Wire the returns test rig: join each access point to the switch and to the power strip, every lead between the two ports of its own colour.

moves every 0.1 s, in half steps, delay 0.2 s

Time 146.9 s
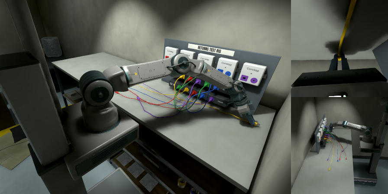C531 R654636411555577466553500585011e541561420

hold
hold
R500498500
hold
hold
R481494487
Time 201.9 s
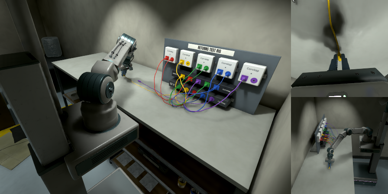C531 R452632567474591533422500437012e475547468

R595416438500534500500
R592418438497534500500
R593420437497534500500
R595422436498534501500
R599428435500536500500
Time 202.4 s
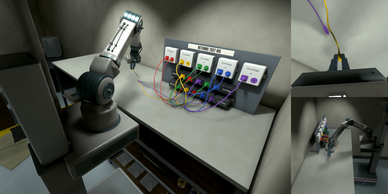C531 R475611553484590540407500462012e484520453

R602434432500538500500
R604440431500538500500
R605444429499538498500
R607448428499540498500
R608454427498540501500
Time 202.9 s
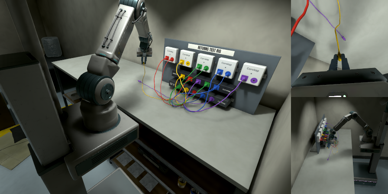C531 R500594536497590543400499493012e487502436

R614462424498542501500
R617470425500542500500
R616480423499542498500
R614488422499544498500
R617496422500544500500
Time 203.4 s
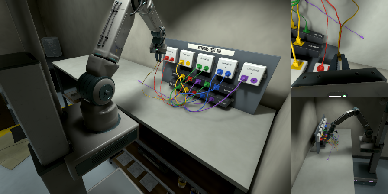C531 R528584518511590541404499529012e487493424

R617500422500544500500
R614506430500540500500
R608512445499536498500
R589514472499526498500
R560516499499514498500
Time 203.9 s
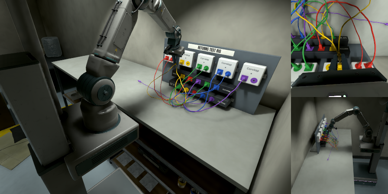C531 R557584500525591534421499561012e491492419

R530512511500506500500
R511506509
R503500503
hold
hold
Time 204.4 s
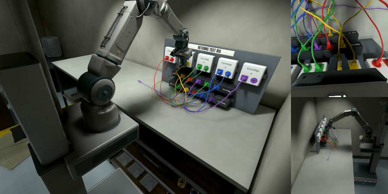C531 R568587499528591531427500569012e497497423

R504498507
R509494514
R511494519
R513496518500498497500
R511498517
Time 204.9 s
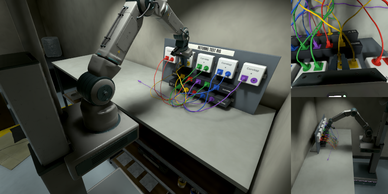C531 R569586501528591531427500568012e497498424

R513498515
R514498514
R513500512
R512500511
R512500514
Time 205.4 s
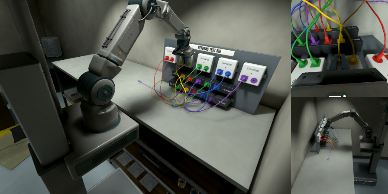C531 R572586505529590531427500568012e499501426

R513500515
R514500517
R518500521
R521500524
hold
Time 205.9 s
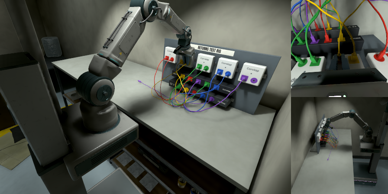C531 R574585506528591530427500568012e501503428

hold
R510500512
R504500507505500496500
R500500503
R497500500
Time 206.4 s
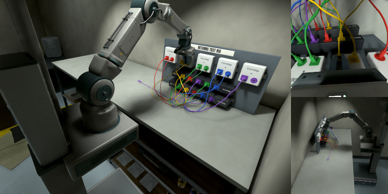C531 R574585507528591529427500568012e502505429

R496500498
hold
hold
R497500500500500500519
hold
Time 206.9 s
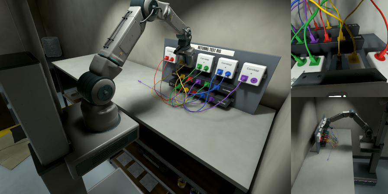C531 R574586506529590531427500568012e500503428

hold
hold
R500496497
R492482496500498500500
R477466498502494499500
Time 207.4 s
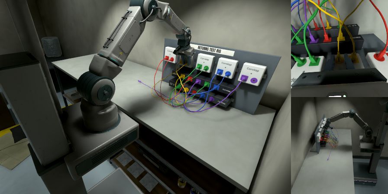C531 R574586506529590531427500568031e500503428

R439462518505480496500
R401470541506464495500
R377484559509452495500
R375494566509450495500
R375504566510450497500
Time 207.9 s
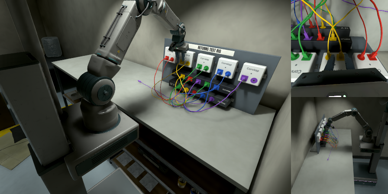C531 R560579511526589539416501555031e495497424

R374510567510450497500
R375518566510450499500
R380524565510452499500
R383538563511452501500
R384548561511454501500
